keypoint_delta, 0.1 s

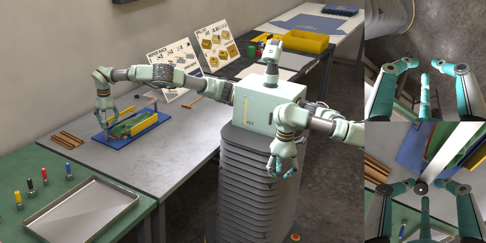R -350 894 1631, 0 100 0, 87 0 -50, 43, tips 0 -30 147, 25 15 147, -25 15 147. L 355 851 1182, 0 100 0, 83 0 -56, 31, tips 0 23 147, 20 -12 147, -21 -12 146. Base. Camera 1822, 0 48 88, 100 0 0

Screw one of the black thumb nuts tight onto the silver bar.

R499500500496499464503499534t500502500i500500500m501499500 L500500500503500498496500503i500500500m500499500 B500500500
